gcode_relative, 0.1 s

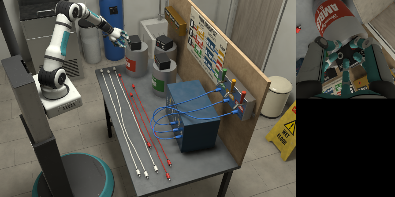R 670 319 273, 63 -14 -76, 72 -28 64, 42, tips 0 -29 147, 27 -9 146, 17 23 147, -16 24 147, -28 -9 146. Base. Camera -191 -1344 1452, 39 62 -68, 85 -53 0

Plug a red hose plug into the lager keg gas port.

G91 G1 X1.4 Y2.5 Z0.1 A-0.1 B-0.2 C-1.3 S58.5
